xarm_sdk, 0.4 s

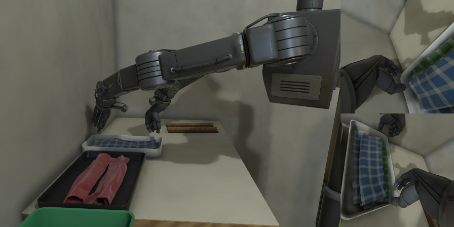R 537 69 74, -15 -2 -99, 96 -22 -14, 28, tips 12 19 104, 18 59 105, 3 60 105, -11 60 102, -23 62 92. L 726 180 74, 27 22 -94, -65 76 0, 30, tips 12 -18 105, 18 -60 105, 3 -61 105, -11 -61 102, -23 -63 92. Base. Camera -33 826 373, 53 -81 -24, -83 -55 2
right.set_servo_cartesian([536.8, 69.0, 74.0, -172.0, 3.1, 77.3])
right.set_gripper_position(292)
right.move_thumb(12.2, 19.4, 104.4)
right.move_index(17.8, 59.4, 105.3)
right.move_middle(3.1, 59.8, 105.2)
right.move_ring(-10.9, 60.0, 101.9)
right.move_little(-23.0, 62.1, 92.2)
left.set_servo_cartesian([726.4, 180.5, 74.3, -180.0, 20.3, -139.7])
left.set_gripper_position(314)
left.move_thumb(12.5, -18.3, 104.6)
left.move_index(17.5, -60.4, 105.2)
left.move_middle(3.1, -60.9, 105.3)
left.move_ring(-10.8, -61.3, 102.3)
left.move_little(-22.9, -63.0, 92.1)
base.move(0.0, 0.0, 0.0)

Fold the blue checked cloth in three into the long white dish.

right.set_servo_cartesian([536.5, 66.0, 79.8, -172.6, 3.1, 77.5])
right.set_gripper_position(304)
right.move_thumb(12.3, 17.7, 104.4)
right.move_index(17.8, 61.0, 105.3)
right.move_middle(3.1, 60.8, 105.2)
right.move_ring(-10.9, 61.5, 101.9)
right.move_little(-23.0, 63.2, 92.2)
left.set_servo_cartesian([723.0, 180.0, 80.8, -179.7, 20.0, -139.4])
left.set_gripper_position(324)
left.move_thumb(12.6, -17.2, 104.6)
left.move_index(17.5, -61.5, 105.2)
left.move_middle(3.1, -62.0, 105.2)
left.move_ring(-10.8, -62.4, 102.3)
left.move_little(-22.9, -64.1, 92.1)
base.move(0.0, -0.2, 0.0)
